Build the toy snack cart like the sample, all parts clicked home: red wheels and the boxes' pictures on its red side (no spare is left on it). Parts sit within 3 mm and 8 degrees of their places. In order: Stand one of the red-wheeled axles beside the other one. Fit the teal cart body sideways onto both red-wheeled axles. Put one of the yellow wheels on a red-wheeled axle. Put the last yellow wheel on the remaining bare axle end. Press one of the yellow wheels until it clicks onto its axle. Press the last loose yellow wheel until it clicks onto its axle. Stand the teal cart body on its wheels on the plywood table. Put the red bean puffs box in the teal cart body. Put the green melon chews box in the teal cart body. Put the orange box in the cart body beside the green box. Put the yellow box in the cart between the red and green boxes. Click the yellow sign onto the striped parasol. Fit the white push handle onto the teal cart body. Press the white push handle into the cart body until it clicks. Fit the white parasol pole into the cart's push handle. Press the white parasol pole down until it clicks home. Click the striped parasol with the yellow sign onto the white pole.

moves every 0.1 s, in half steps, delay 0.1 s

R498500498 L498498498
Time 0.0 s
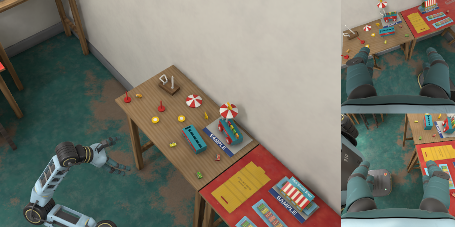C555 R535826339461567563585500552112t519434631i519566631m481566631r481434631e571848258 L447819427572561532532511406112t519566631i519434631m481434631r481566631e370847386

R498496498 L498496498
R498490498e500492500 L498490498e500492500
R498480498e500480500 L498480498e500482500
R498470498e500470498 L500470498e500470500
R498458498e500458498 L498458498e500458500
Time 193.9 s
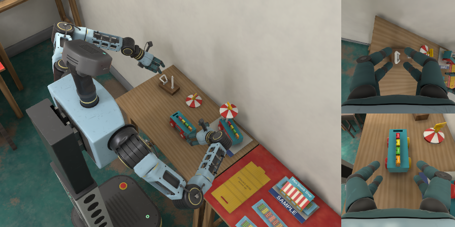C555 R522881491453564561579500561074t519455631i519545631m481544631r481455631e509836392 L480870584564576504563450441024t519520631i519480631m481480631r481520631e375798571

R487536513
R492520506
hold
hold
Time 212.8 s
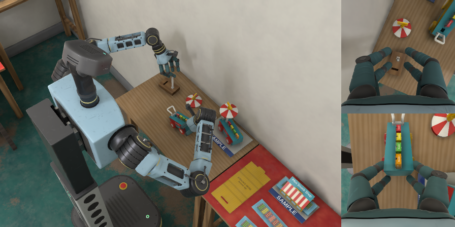C555 R518876497474590535580500560049t519469630i519534631m481527631r481475630e516832402 L499860568543587477453500412027t519521631i519479631m481479631r481521631e400819566

hold
hold
L503524497502500500500
L506548493503500503500
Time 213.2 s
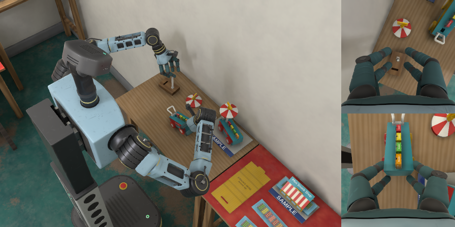C555 R518876497474590535580500560049t519469630i519534631m481527631r481475630e516832402 L499860568543587477453500412027t519521631i519479631m481479631r481521631e400820566

L508566492
L508570494
L506568493
L505564495
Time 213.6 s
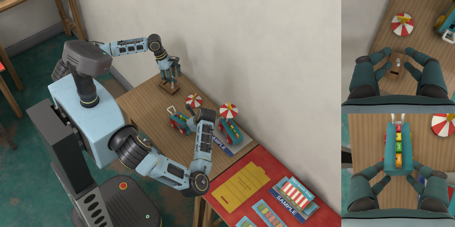C555 R518876497474590535580500560049t519469630i519534631m481527631r481475630e516832402 L500871567541588478453500412027t519521631i519479631m481479631r481521631e402823564

L503546495
L501524496
hold
hold
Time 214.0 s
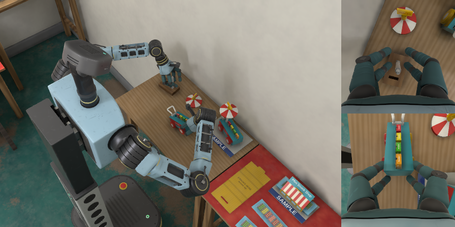C555 R518876497474590535580500560049t519469630i519534631m481527631r481475630e516832402 L501877566542588478453500412027t519521631i519479631m481479631r481521631e403825562

hold
hold
hold
hold
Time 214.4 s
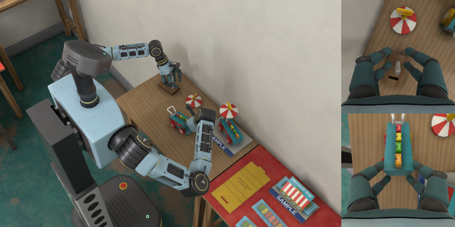C555 R518876497474590535580500560049t519469630i519534631m481527631r481475630e516832402 L501877566542588478453500412027t519521631i519479631m481479631r481521631e403825562

Lt500496500i500505500m500505500r500495500
hold
Lt500496500
Lt500496500i500505500m500505500r500495500
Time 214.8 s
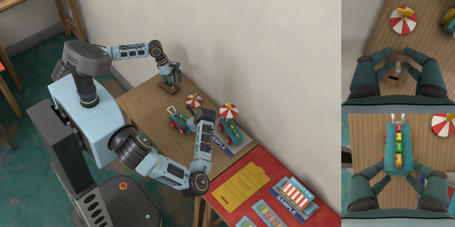C555 R518876497474590535580500560049t519469630i519534631m481527631r481475630e516832402 L501877566542588478453500412019t519518631i519483631m481483631r481517631e403825562

Lt500496500i500505500m500505500r500495500
Lt500496500r500495500
Lt500496500i500505500m500505500r500495500
Lt500496500i500505500m500505500r500495500
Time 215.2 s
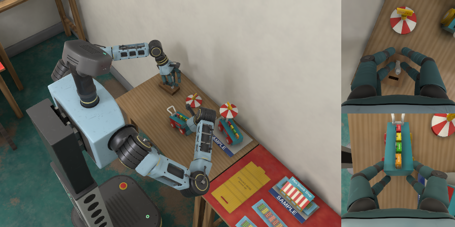C555 R518876497474590535580500560049t519469630i519534631m481527631r481475630e516832402 L501877566542588478453500412008t519513631i519488631m481488631r481512631e403825562

Lt500496500m500505500r500495500
Lt500495500i500505500m500499500r500500499
Lt500495500i500505500m500499499r500501499
Lt500495500
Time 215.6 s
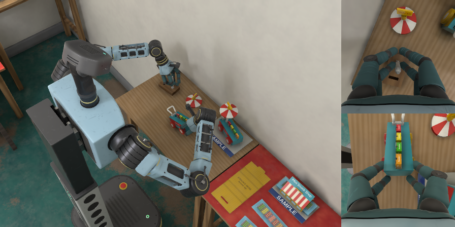C555 R518876497474590535580500560049t519469630i519534631m481527631r481475630e516832402 L501877566542588478453500412000t519508631i519493631m481487632r481512631e403825562

Lt500498499i500504498m500507498r500494498
Lt500490494i500517490m500521491r500480491
L498492500t500495496i500510494m500513495r500487495
L498478500t500499499i500503498m500505498r500495498
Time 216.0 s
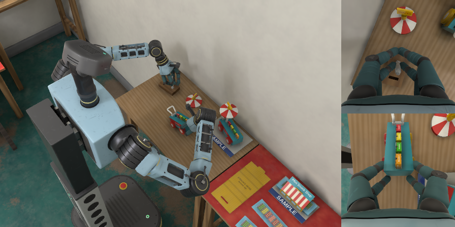C555 R518876497474590535580500560049t519469630i519534631m481527631r481475630e516832402 L501877566542588478453500412000t519506630i519495630m481490631r481510631e403825562

L497464493498500498500i500502499
L496454483496502491500t500499500i500502499
L491446465492504482500i500502499m500506498
L488440446486506470500e445498506
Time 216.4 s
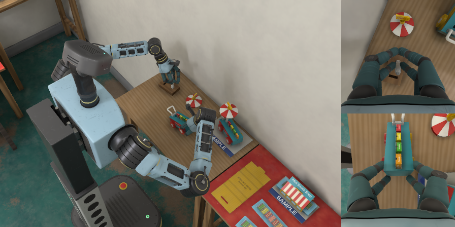C555 R518876497474590535580500560049t519469630i519534631m481527631r481475630e516832402 L501871564545586476452501412000t519507630i519494630m481489631r481511631e400824563

L483438429482508463500
L481448414479510458500
L480462405477510456500i500503499
L480480397478510454500
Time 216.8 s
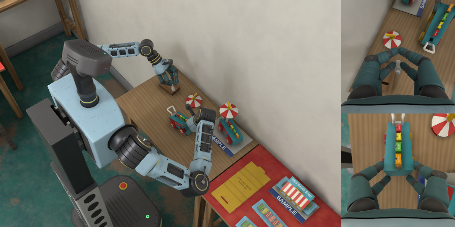C555 R518876497474590535580500560049t519469630i519534631m481527631r481475630e516832402 L498862551561572465448502414000t519507630i519494630m481489631r481511631e389825563

L481498393478510454500
L479512393478510454500
L479526395478510454500
L478538397478510454500
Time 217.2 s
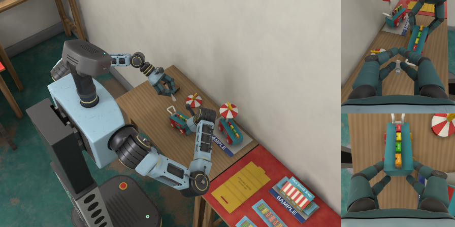C555 R518876497474590535580500560049t519469630i519534631m481527631r481475630e516832402 L496862534574550454444506417000t519507630i519494630m481489631r481511631e378831557

L484536416482508463500
L490524446489504477500
L495510476494502488500
L498504491
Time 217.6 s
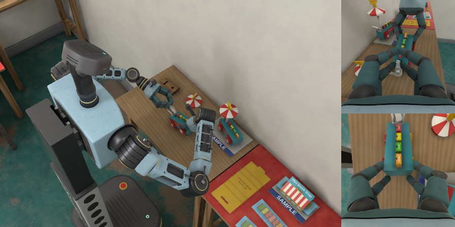C555 R518876496474590535580500560049t519469630i519534631m481527631r481475630e516832402 L494866524579533448443508418000t519507630i519494630m481489631r481511631e374838550

hold
hold
hold
hold
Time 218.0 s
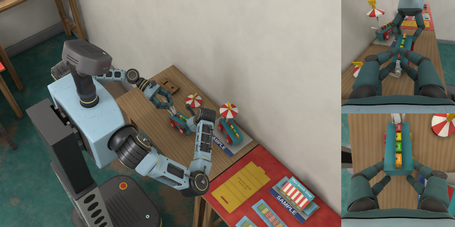C555 R518876497474590535580500560049t519469630i519534631m481527631r481475630e516832402 L494867523579532448443508418000t519507630i519494630m481489631r481511631e374839549

hold
hold
L499504496500498498500
L500510492498496498500
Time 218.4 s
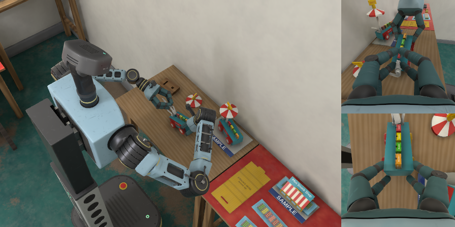C555 R518876497474590535580500560049t519469630i519534631m481527631r481475630e516832402 L494867523579532448443508418000t519507630i519494630m481489631r481511631e374839549

L502514490
L502514490500498498500
L497512493
L495508497502500500500
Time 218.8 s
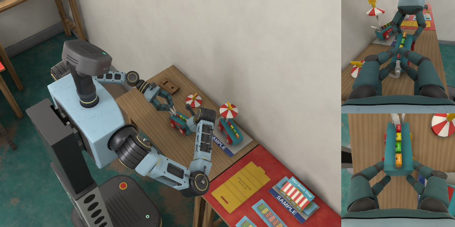C555 R518876497474590535580500560049t519469630i519534631m481527631r481475630e516832402 L494869522580531449444508418000t519507630i519494630m481489631r481511631e374840548

L498500498502502511500
L507496497502504519500
L513494497502506527500
L516494500504506530500r500494498
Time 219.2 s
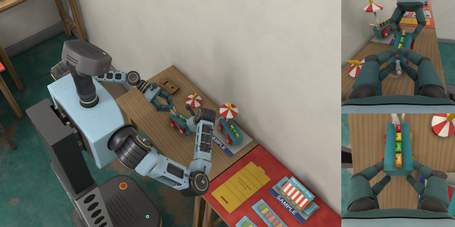C555 R518876497474590535580500560049t519469630i519534631m481527631r481475630e516832402 L495869522576538448442505419000t519507630i519494630m481489631r481511631e377838551

L516494500506506530500
L516494500506506528500
L517496498504504526500
L517500496503504521500
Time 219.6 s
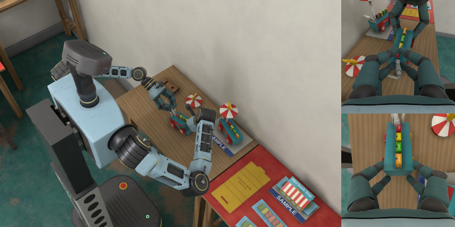C555 R518876497474590535580500560049t519469630i519534631m481527631r481475630e516832402 L498869522568551447439497421000t519507630i519494630m481489631r481511631e384836555

hold
L505500497502502509500
hold
hold
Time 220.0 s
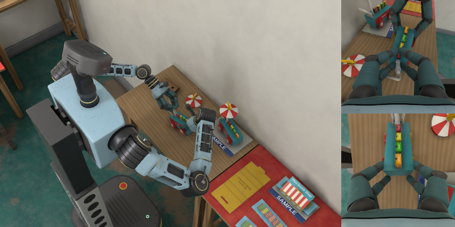C555 R518876497474590535580500560049t519469630i519534631m481527631r481475630e516832402 L499869521563556447439494421000t519507630i519494630m481489631r481511631e387835555

hold
hold
hold
hold
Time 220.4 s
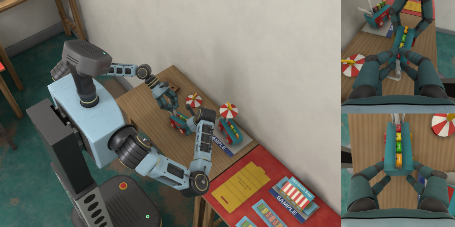C555 R518876497474590535580500560049t519469630i519534631m481527631r481475630e516832402 L499869521563556447439494421000t519507630i519494630m481489631r481511631e388835556

hold
hold
L502500498499500504500
L507502497500502508500
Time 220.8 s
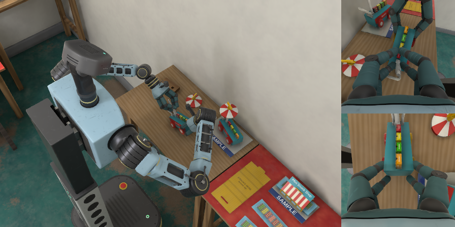C555 R518876497474590535580500560049t519469630i519534631m481527631r481475630e516832402 L499869521563556446439493421000t519507630i519494630m481489631r481511631e388835556

L509502496502502511500
L509504496504504511500
L507502497502502509500
hold
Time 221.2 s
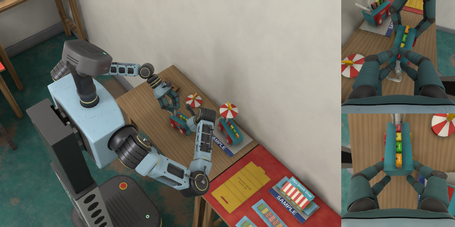C555 R518876497474590535580500560049t519469630i519534631m481527631r481475630e516832402 L501870521559560446438491422000t519507630i519494630m481489631r481511631e392835556

hold
hold
hold
hold
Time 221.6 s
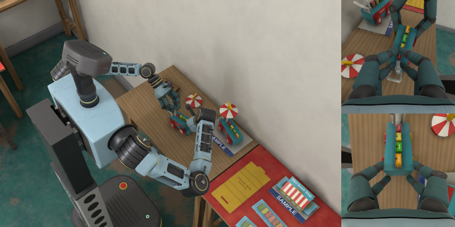C555 R518876497474590535580500560049t519469630i519534631m481527631r481475630e516832402 L501870521558561446438490422000t519507630i519494630m481489631r481511631e392835556

L496494501t500502500i500499500m500503499r500498499
L490478508t500507501i500492501m500497500r500504500
L483458519t500511501i500488501m500493500r500508500
L478444526i500489501m500492500r500508500
